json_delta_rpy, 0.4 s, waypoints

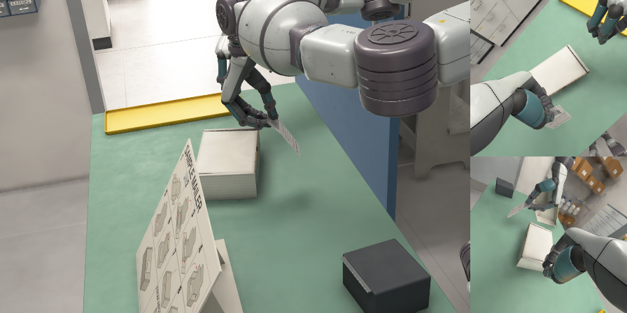R 688 -269 1022, 3 7 -100, 40 91 8, 0, tips 21 50 153, 30 65 155, 6 63 154. L 622 -23 1049, -59 6 -81, -80 8 59, 0, tips 22 -49 152, 30 -66 153, 6 -64 154. Base. Camera 685 1227 1675, 1 -87 -50, -99 4 -9

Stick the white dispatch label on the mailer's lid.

{"right": {"position": {"x": 0.3, "y": 1.5, "z": 0.1}, "rotation": {"roll": -0.1, "pitch": 0.0, "yaw": 0.0}, "thumb": {"thumb_x": -0.2, "thumb_y": 2.2, "thumb_z": -0.6}, "index": {"index_x": -0.3, "index_y": -2.1, "index_z": -0.8}}, "left": {"position": {"x": 55.6, "y": -36.0, "z": 0.1}, "rotation": {"roll": -0.1, "pitch": 0.0, "yaw": 0.0}, "thumb": {"thumb_x": 0.7, "thumb_y": -6.9, "thumb_z": -2.0}, "index": {"index_x": -0.3, "index_y": 4.5, "index_z": -2.0}, "middle": {"middle_x": -0.6, "middle_y": 2.8, "middle_z": -1.1}}, "base": {"forward": 0.0, "left": 0.3, "turn_left": 0.0}}
